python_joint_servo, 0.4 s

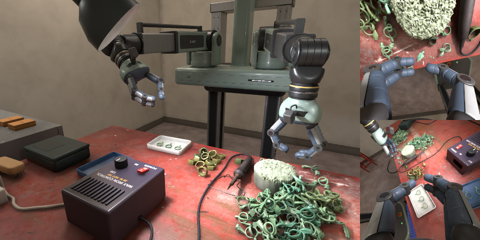R joints 5 88 162 53 -84 19, 668 -33 920, 16 79 -60, 90 -36 -24, 16, tips 0 -17 145, 12 16 147, -12 16 147. L joints 16 85 141 1 -85 57, 587 325 791, 0 -1 -100, -29 -96 1, 19, tips 0 19 129, 12 -17 130, -12 -18 131. Torso joints 578. Camera 1156 339 1048, -82 -49 -31, -51 86 -2
right.servo_j([0.095, 1.533, 0.162, 0.932, -1.467, 0.337])
right.gripper.move(0.016)
right.move_thumb(0.000, -0.017, 0.145)
right.move_index(0.012, 0.016, 0.147)
right.move_middle(-0.012, 0.016, 0.147)
left.servo_j([0.287, 1.478, 0.141, 0.012, -1.480, 0.994])
left.gripper.move(0.019)
left.move_thumb(0.000, 0.019, 0.129)
left.move_index(0.012, -0.017, 0.130)
left.move_middle(-0.012, -0.018, 0.131)
torso.move(0.578)

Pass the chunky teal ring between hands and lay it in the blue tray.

left.servo_j([0.288, 1.447, 0.140, 0.001, -1.449, 0.974])
left.gripper.move(0.020)
left.move_index(0.012, -0.018, 0.130)
left.move_middle(-0.012, -0.018, 0.130)
